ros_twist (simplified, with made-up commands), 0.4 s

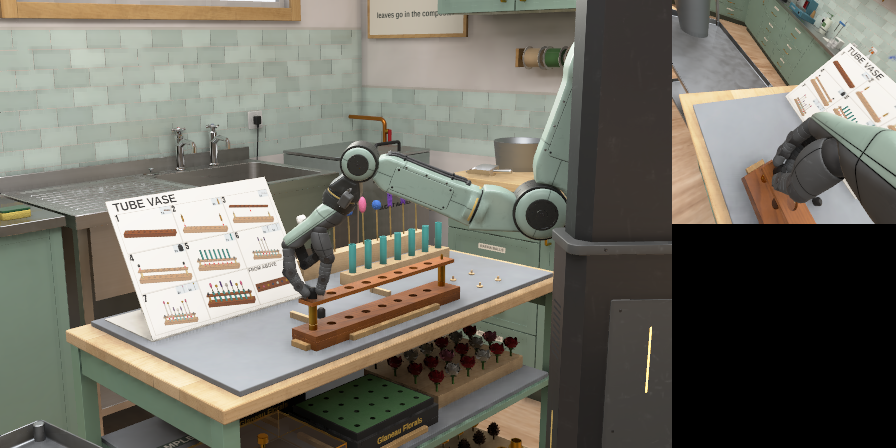R 137 532 128, -7 -13 -99, 26 96 -14, 8, tips 19 42 148, 31 69 149, 9 71 150, -13 51 67. Base. Camera -1382 484 592, 98 0 -22, 0 -100 -1

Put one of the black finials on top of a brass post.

twist: {linear: {x: 0.000, y: 0.003, z: 0.027}, angular: {x: 0.11, y: -0.07, z: 0.00}}
gripper: {position: 0.011}
thumb: {thumb_x: -0.001, thumb_y: -0.022, thumb_z: 0.005}
index: {index_x: 0.002, index_y: 0.014, index_z: 0.004}
middle: {middle_x: 0.000, middle_y: 0.015, middle_z: 0.004}
ring: {ring_x: 0.000, ring_y: 0.000, ring_z: 0.000}
cmd_vel: {linear: {x: 0.000, y: 0.000}, angular: {z: 0.000}}
